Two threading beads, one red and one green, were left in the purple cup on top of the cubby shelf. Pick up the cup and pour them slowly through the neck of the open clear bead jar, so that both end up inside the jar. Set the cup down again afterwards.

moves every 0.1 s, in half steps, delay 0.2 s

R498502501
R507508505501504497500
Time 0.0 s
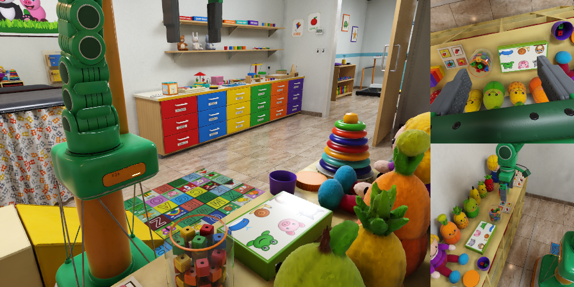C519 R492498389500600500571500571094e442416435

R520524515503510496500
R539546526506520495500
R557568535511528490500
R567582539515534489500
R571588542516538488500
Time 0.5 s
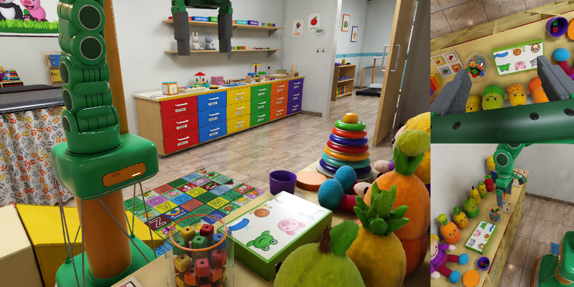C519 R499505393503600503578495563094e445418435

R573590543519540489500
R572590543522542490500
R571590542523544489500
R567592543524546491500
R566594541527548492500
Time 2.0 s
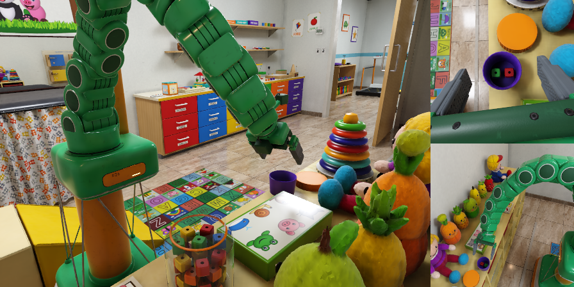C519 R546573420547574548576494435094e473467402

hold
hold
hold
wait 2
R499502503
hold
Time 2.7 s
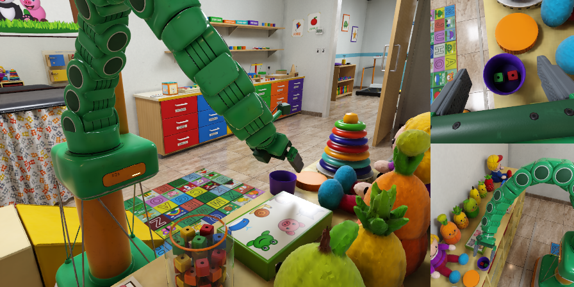C519 R547576421550571550571500429094e473473397

hold
R498504501
R503516505
R508530512
R512544516
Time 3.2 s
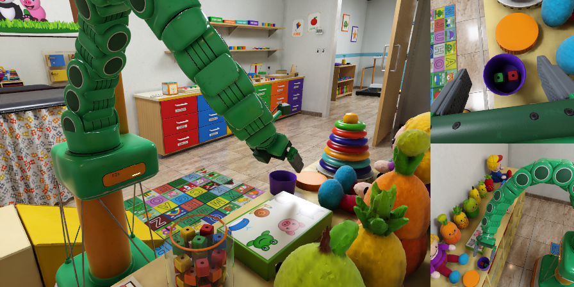C519 R547576421550571550571500429094e473474397

R512554516499502498500
R510552515
R506544508
R504532505
R501522502
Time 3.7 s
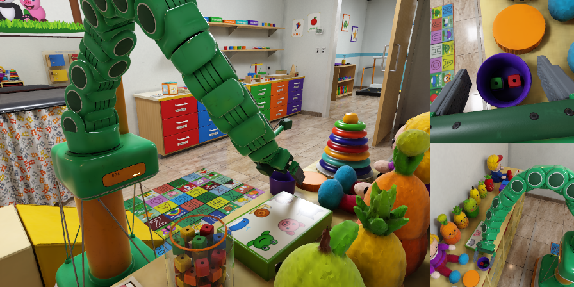C519 R550587425550570550570500429094e477483396

R499510503
hold
hold
R498502501500500500475
hold
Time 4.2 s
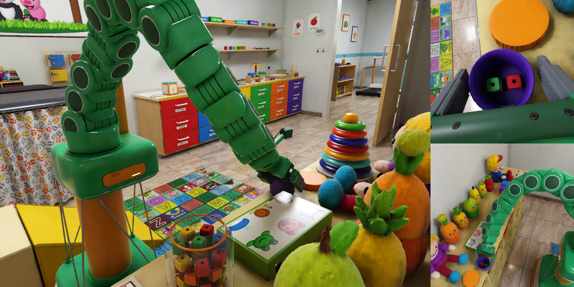C519 R551592425551571550570500429094e479487395

hold
hold
hold
hold
R498486501500500500490
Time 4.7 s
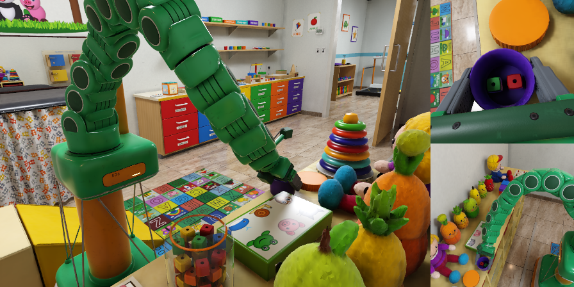C519 R551592425551571550570500429076e479488395

R498468501
R496444497
R494424492
R488410484
R481408474
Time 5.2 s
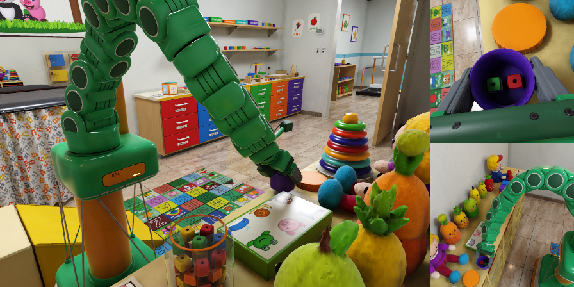C519 R550583425551571549570500429076e476478398

R472410460
R465416450
R457430438
R450440433
R444452425
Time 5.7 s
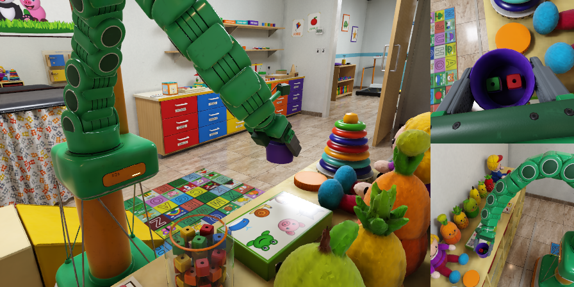C519 R545561416551571549570499429076e467463399

R442460421
R440470416497498504500
R439478414494500505500
R436488413491500509500
R435492414490500511500
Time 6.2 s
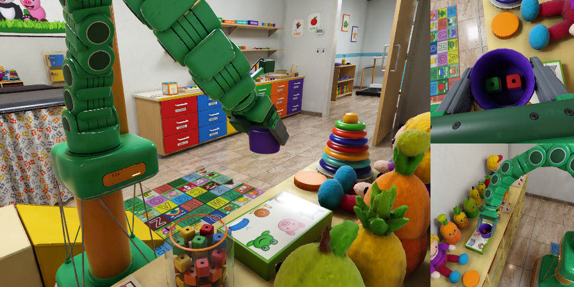C519 R530548396550571549570499429076e453454392

R436496408487500515500
R435500409484500517500
R433504410484500517500
R435506409483500515500
R434508408483500515500
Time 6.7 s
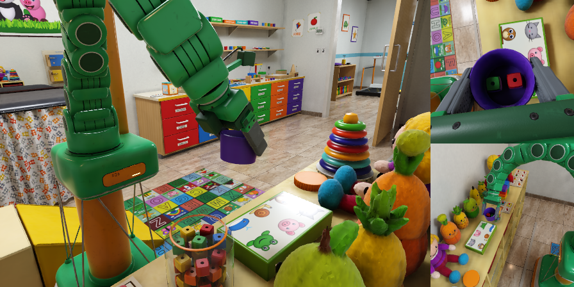C519 R513546372542581541570500429076e446450385

R433512410484500517500
R435514411485500516500
R437514410488500512500
R442516421491500509500
R451514435492500506500
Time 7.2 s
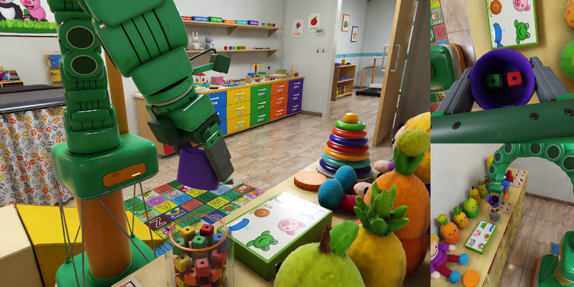C519 R496547348529591529571500429076e443451378

R463510451
R474510468
R486508485
hold
R498502501498500501500
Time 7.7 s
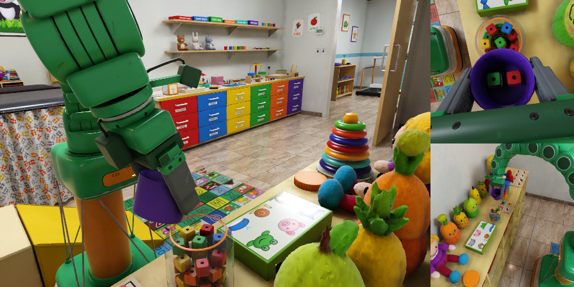C519 R485550332525594524571499429076e438454370

hold
R498500501498500501500
R498500501493500508500
R496500502485500516500
R496502502479500521500
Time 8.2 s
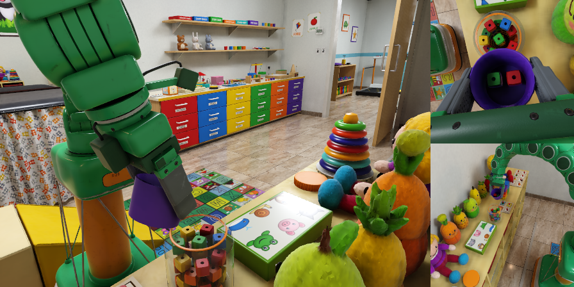C519 R485550331525594523571499429076e438454370

R496502502474500525500
R498502501471500527500
R498500501471500527500
R497504504471500527500
R500508504472500529500
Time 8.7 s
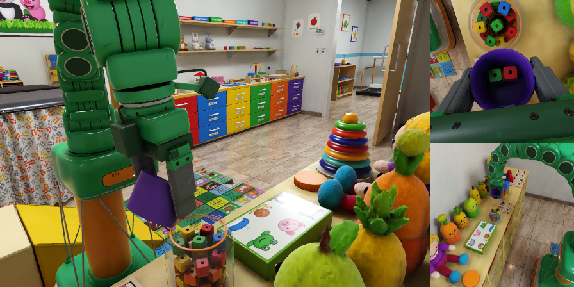C519 R484551331505600505571500429076e451451382

R501510506474500528500
R502512508474500528500
R502512508471500527500
R503512507471500527500
R503512507472500529500
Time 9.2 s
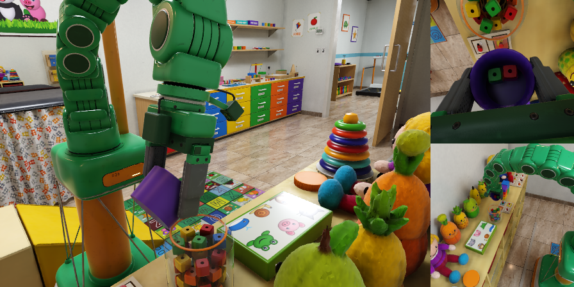C519 R485553332480596479571500429076e469455400

R506512508474500528500
R503510507473500526500
R503510507474500525500
R503506507476500525500e534558521
R505502506479500521500e532546511
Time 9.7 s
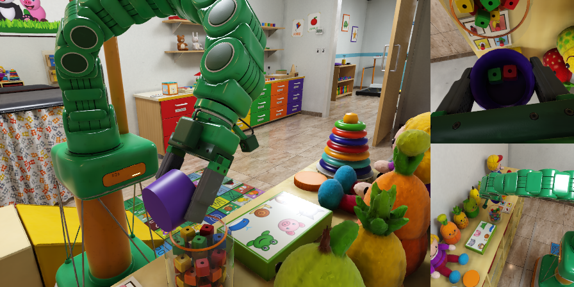C519 R486556334457579457571500429076e484470417

R504500505482500518500e528538507
R502500504484500517500e525534501
R500500504485500516500e524532500
R503496505485500516500e522532500
R503496505485500514500e521530499
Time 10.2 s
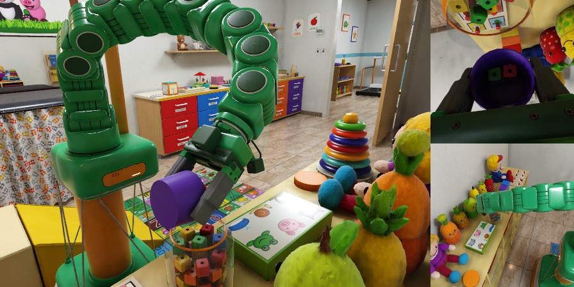C519 R487557335444560443571500429076e492481423

R503498505485500514500e522532496
R503500505485500516500e523532493
R503498505487500515500e523532491
R503496505486500513500e521532492
R504498505485500514500e519538493
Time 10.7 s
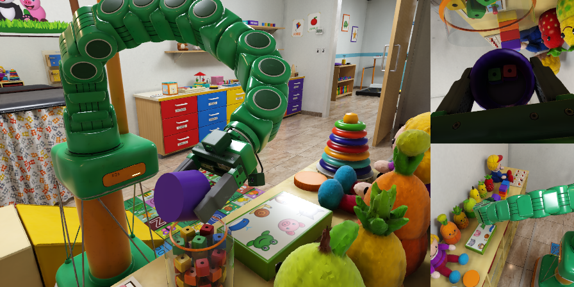C519 R488556336437543436571500429076e498487426

R504500505485500516500e522540490
R503500505485500516500e522538490
R501498506486500513500
R502498504489500510500
hold
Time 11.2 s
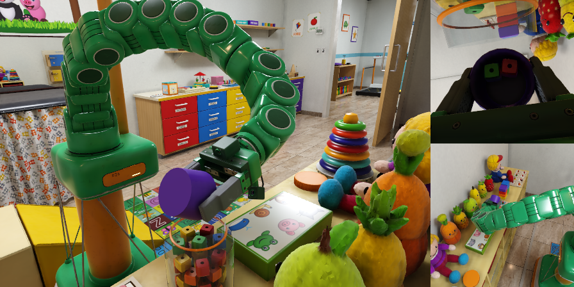C519 R489555337432526432571500429076e503495427

R498502501499500503500
R496502502
hold
R499500503
R501494506507500492500
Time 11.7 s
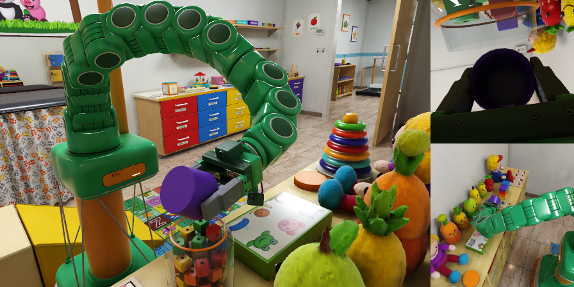C519 R489555337431519430571500430076e504499427

R506486513518500482500
R517480527529500468500
R528478540538500460500
R536482556545500454500
R543486568548502453500
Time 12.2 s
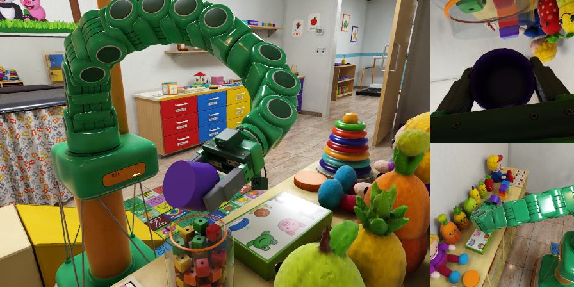C519 R491552340434536434571500429076e502487429

R551494575547502451500
R558496581547500451500
R561498586547500451500
R564504592550500452500
R566508597550500452500
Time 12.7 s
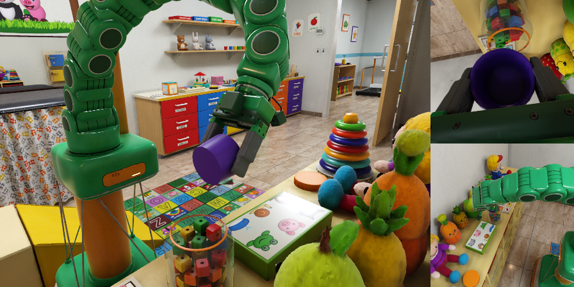C519 R504549358461583459571499429076e489456427

R568510601550500452500
R569514602550502452500
R571516603549502450500e442518421
R572522605548500453500e448540419
R570530604546500453500e458564420
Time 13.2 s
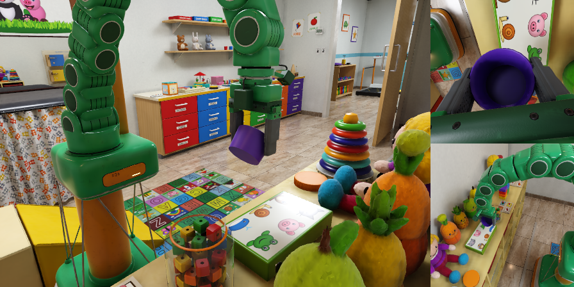C519 R522551384502600501570499429076e473445416

R566540601544500457500e468586424
R563546594540500459500e483600433
R557560586535500466500e503608445
R546576573526502475500e515618457
R536592556515502484500e526614472
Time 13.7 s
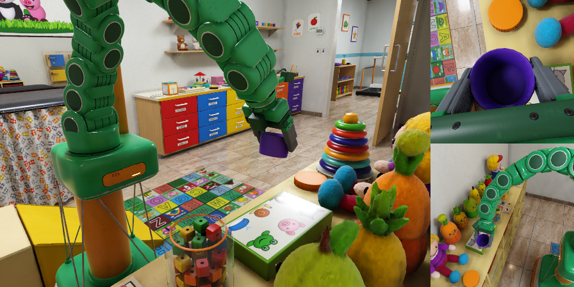C519 R542559411540583539571499429076e462460398

R524598542507502492500
R513594523
R504582509
R499562503
R498544501
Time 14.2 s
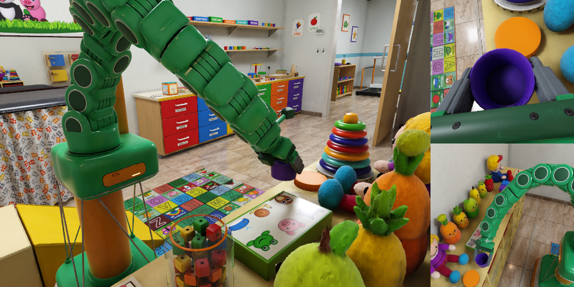C519 R551581425551570550570500429076e467486392

R497530499
R497520499
R498512501
hold
hold
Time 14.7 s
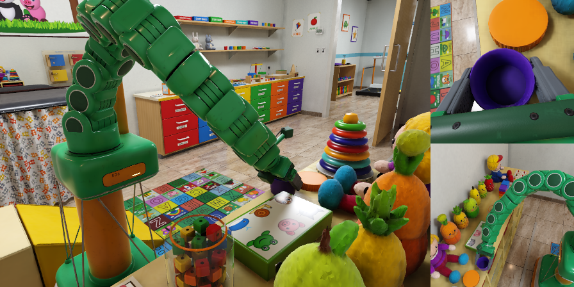C519 R551592425551570550570500428076e470495391

R498504501500500500518
hold
hold
hold
R497492499
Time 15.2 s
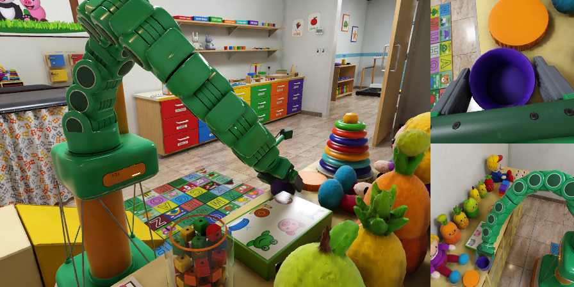C519 R551593425551570549570500428093e469495391

R496480497
R492462493
R488442488
R484426485
R482418486
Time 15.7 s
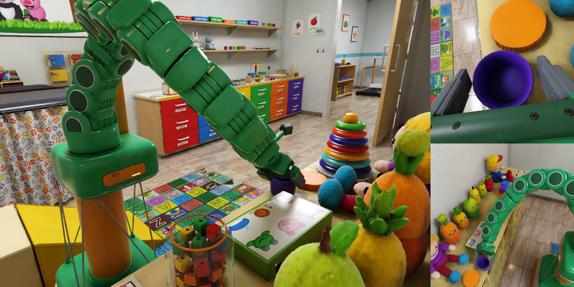C519 R550588424551571549570500428094e468491391

R480418485
R480422485
R483436488
R487452491
R492472497
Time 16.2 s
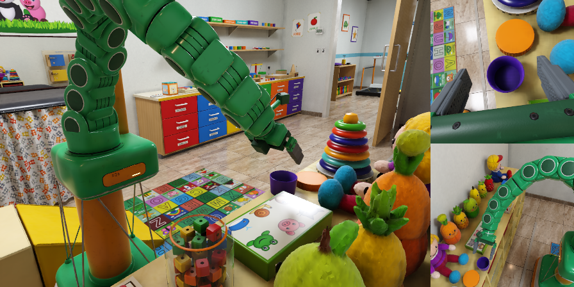C519 R546567419551571549570499428094e460474392

R496490500
R498500501
hold
hold
hold
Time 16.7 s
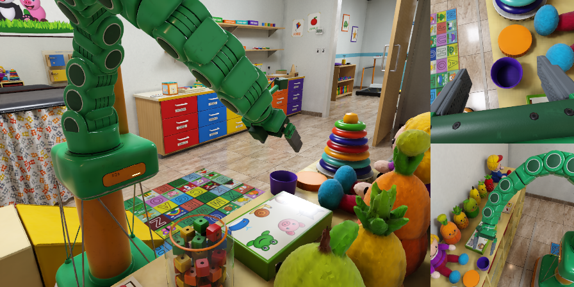C519 R544560418551571549570500428094e457469393

hold
hold
hold
hold
hold
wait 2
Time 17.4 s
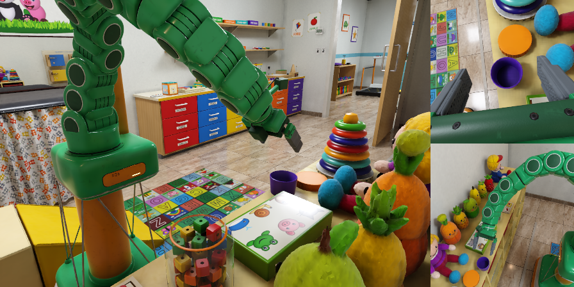C519 R544560418551570549570500428094e457469393

hold
hold
hold
hold
hold
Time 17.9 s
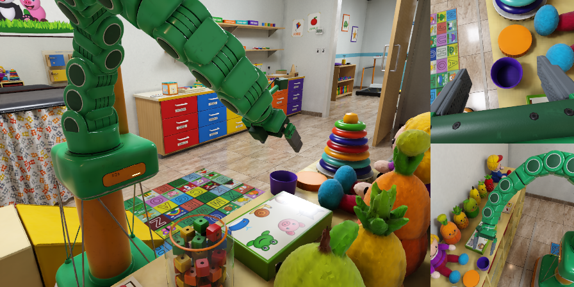C519 R544560418551570549570500428094e457469393

done
